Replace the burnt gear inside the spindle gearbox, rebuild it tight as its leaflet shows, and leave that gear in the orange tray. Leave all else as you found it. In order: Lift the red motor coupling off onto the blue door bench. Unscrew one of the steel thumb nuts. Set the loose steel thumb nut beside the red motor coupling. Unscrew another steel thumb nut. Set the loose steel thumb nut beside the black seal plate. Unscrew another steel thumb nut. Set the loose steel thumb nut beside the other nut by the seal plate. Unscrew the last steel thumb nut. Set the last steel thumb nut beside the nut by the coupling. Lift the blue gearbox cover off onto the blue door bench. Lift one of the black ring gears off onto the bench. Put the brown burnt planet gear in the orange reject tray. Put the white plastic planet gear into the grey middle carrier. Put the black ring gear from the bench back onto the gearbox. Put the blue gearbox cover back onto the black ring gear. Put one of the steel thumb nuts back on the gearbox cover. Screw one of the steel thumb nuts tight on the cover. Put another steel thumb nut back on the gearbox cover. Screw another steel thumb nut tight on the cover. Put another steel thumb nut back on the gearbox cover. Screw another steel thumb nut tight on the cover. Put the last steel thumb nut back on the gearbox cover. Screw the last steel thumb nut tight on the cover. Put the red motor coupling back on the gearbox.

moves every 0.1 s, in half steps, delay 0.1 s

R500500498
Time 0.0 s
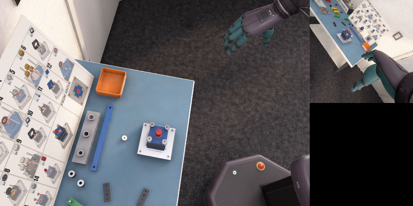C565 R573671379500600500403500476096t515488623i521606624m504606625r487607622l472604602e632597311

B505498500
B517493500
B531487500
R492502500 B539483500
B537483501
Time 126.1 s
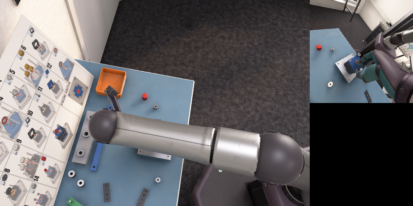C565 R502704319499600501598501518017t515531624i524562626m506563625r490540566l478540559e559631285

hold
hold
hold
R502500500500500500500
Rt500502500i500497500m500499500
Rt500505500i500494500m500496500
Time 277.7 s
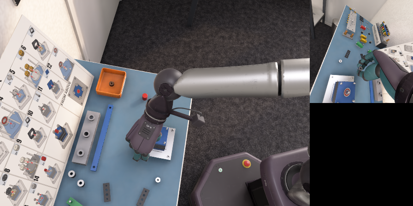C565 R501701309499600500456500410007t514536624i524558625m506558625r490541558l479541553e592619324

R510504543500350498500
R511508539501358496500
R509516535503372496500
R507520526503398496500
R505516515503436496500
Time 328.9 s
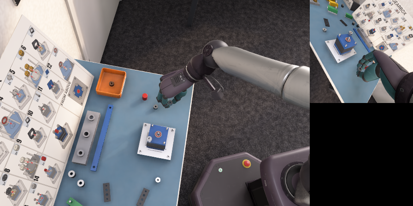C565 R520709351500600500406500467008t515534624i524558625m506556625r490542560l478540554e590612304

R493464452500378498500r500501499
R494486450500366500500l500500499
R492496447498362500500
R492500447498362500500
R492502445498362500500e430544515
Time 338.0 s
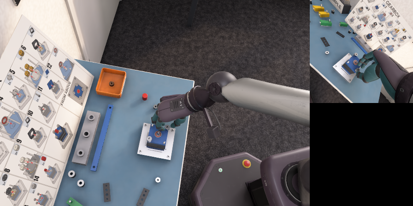C565 R517702328501600500401500487016t515531624i524563626m507562625r490541566l479540559e606606290

R500500502500354502500
R502500502498346502500
R504500503498344500500e389556564
R504500503498342500500
R504500503500342498500
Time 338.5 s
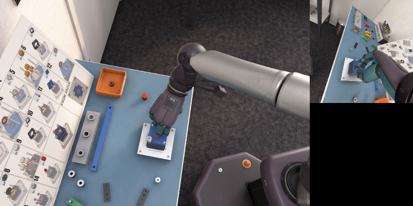C565 R516702328499600501459500409016t515531624i524563626m507562625r490541566l479540559e587613301

R504500503500342498500
R504500501500342498500
R504502501501352496500e447542520
R502512500501392496500e469530522
R502522500e484520521
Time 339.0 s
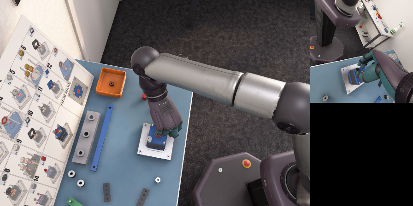C565 R516703328498600499562500422016t515531624i524563626m507562625r490541566l479540559e571624308

R502522502502476498500
hold
hold
hold
R502500498
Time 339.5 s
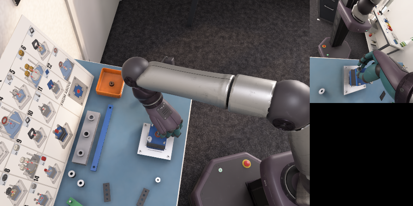C565 R516706328500600500575500433016t515531624i524563626m507562625r490541566l479540559e569626311

hold
Rt500504500i500494500m500495500
hold
R502500500500526500500t500504500i500494500m500495500
R502500500500574500500t500499500i499498499m500499500
R504500501500618500500t500504499i499497499m499498499r500500499
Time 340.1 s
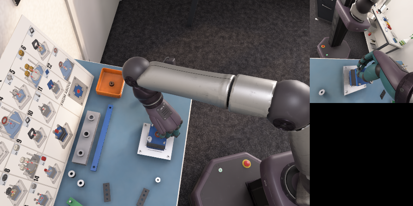C565 R516706328500600500570500428010t515534624i525559626m507559626r490541566l479540559e569626311

R504500501500644500500t501508497i499495498m499496498r500500497l500500497
R504498501498652500500
R504498501498656502500t502508498i499496499r500500497
R502496498500656502500r500500497l501500498
R502496498500658502500l501501498
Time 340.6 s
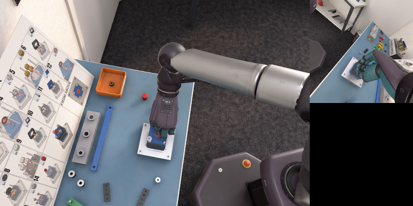C565 R516706328500600500478500403007t514535624i524557625m506557625r490541563l479540557e581618310

R502498498500658502500r500500497l501501498
R504498499500658502500r500500497l500500498
R504498499500644502500
R504498499500620502500r499501497l500500498
R502498498502596502500
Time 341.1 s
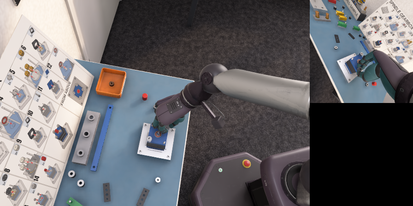C565 R517706328501600500403501474007t514535624i524557625m506557625r491540559l479540553e600608296

R502498498502584500500
R502498498502576500500r500501499l500501499
R500498498502570500500
R500498498502564502500
R500498498502562502500i499495498r500501499l500501499
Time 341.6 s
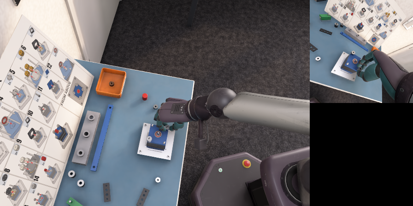C565 R517706328501600499405501531007t514536624i524558626m506558625r490542557l478541552e609606289

R500498498502560500500e489502455
R500500498502564500500
R500498498502574498500
R500498500502586498500
R500496500502596498500
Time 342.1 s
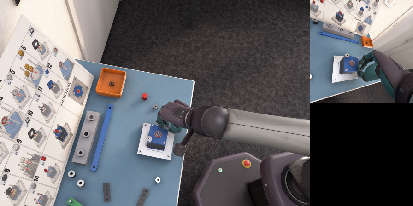C565 R517706327500600498430501571007t514536624i524558625m506558625r490543556l478542551e606606280

R500496502504616499500
R500496502504634499500
R500496500502648498500
R500498500502654498500
R500498500500656498500
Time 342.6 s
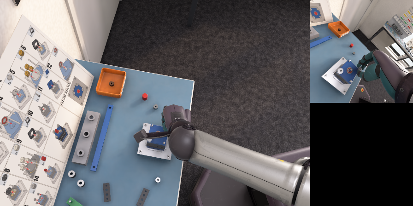C565 R517706328499600499510501599007t515535624i524557625m506557625r490543556l478542551e589616259

R500498500500656498500
R500498502498656498500
R500498502498644498500
R500498502498602498500
R502498500498558498500t501505498i499497499m500498499
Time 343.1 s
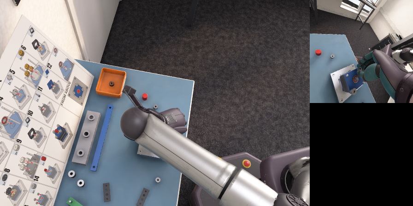C565 R516706328499600501592501538007t514535624i524557625m506558625r490543556l478542551e561636258

R502496500498526500500t501501500i500499500m500499500
R502494500498512500500t500498500i500501500m500501500
R502482500t500496500i500503500m500503500
R502474500498490500500i500503500
R502476500500446500500m500502500
